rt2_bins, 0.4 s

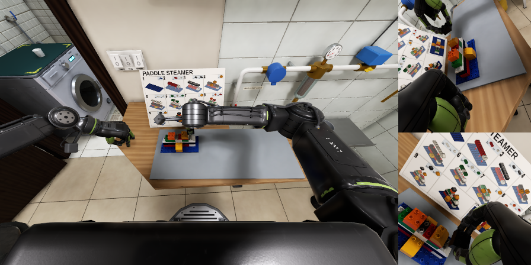R 451 41 147, 1 0 -100, 99 10 1, 25, tips 14 27 124, 24 67 126, 6 68 125, -10 42 56, -22 42 51. L 390 310 114, 1 1 -100, -34 94 0, 0, tips 22 -44 80, 18 -48 125, 6 -44 75, -10 -40 66, -22 -39 59. Base. Head 0 54. Camera 96 3 608, 59 0 -81, 0 -100 0

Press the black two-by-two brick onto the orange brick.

0 127 192 124 127 128 116 227 128 128 128 128 128 128 128 128 128 128 128 128 128 128 128 128 128 128 128 128 128 255 128 128 128 128 128 128 128 128 128 128 128 128 128 128 128 128 128 128 128 128
